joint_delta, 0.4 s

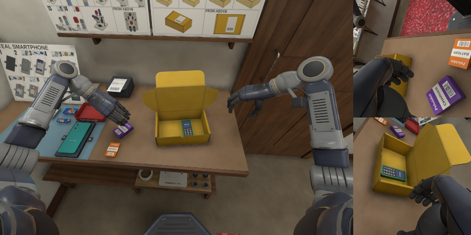R joints 52 59 -45 87 83 -101 -47, 487 -251 166, 2 5 -100, 36 93 6, 60, tips 15 9 124, 21 84 126, 4 84 125, -13 85 122, -28 87 109. L joints 47 68 -61 62 99 -106 -121, 515 259 102, 26 -22 -94, 65 76 0, 78, tips 15 0 125, 21 -94 125, 4 -93 125, -12 -94 121, -28 -95 107. Torso joints 548. Base. Head 0 50. Camera 111 0 585, 64 0 -77, 0 -100 0

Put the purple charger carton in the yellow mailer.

R500499500500500500500499t500501500i500500500m500500500r500499500 L498437460468456556433499t500500500i500500500m500500500r500500500l500500500 B500500500
